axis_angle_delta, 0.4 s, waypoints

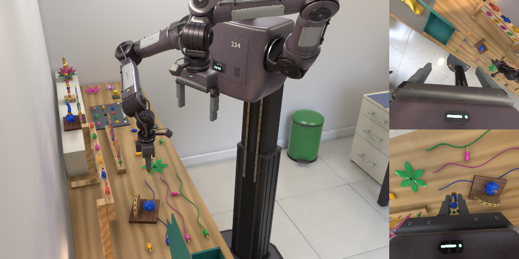R 332 -230 128, 0 -1 -100, 58 81 0, 17. L 452 145 560, 0 0 -100, 0 -100 0, 110. Base. Camera 1202 837 1083, -63 -59 -50, -68 73 0

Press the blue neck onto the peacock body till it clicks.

right position: 6.8 7.2 0.1; rotation: 0.01 0.02 -1.00 11.6; gripper: 0.0
left position: 0.0 0.1 0.0; rotation: -0.85 -0.48 0.24 0.1
base: 0.0 0.0 0.0
